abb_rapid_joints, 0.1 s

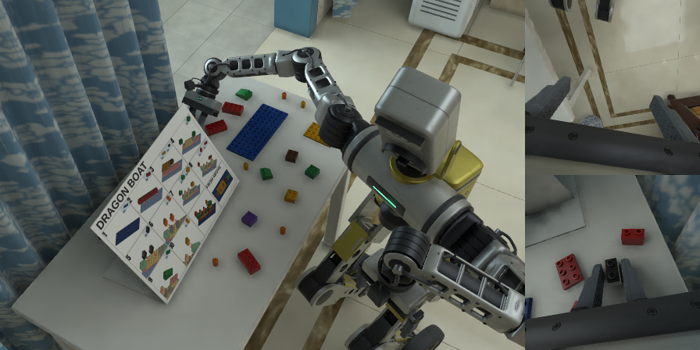R joints 108 119 -117 72 -43 64 -86, 263 -640 18, 71 30 -64, 39 -92 0, 25. L joints 140 50 -99 110 131 -106 63, 320 200 311, 0 0 -100, 0 100 0, 110. Torso joints 235. Base. Camera 757 417 1274, -36 -50 -79, -81 59 0
T_ROB_R: MoveAbsJ [108.2,118.9,-117.2,71.6,-43.2,64.4,-85.9], vmax, fine, tool0;
T_ROB_R: g_MoveTo 24.9;
T_ROB_L: MoveAbsJ [140.0,49.9,-98.9,109.9,130.8,-106.5,63.5], vmax, fine, tool0;
T_ROB_L: g_MoveTo 110.0;
Set_torso [235.1];
Set_base [0.0,0.0,0.0];

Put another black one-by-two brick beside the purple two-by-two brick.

T_ROB_R: MoveAbsJ [103.4,117.9,-115.7,71.9,-39.3,63.0,-87.4], vmax, fine, tool0;
Set_base [-0.1,0.0,0.0];
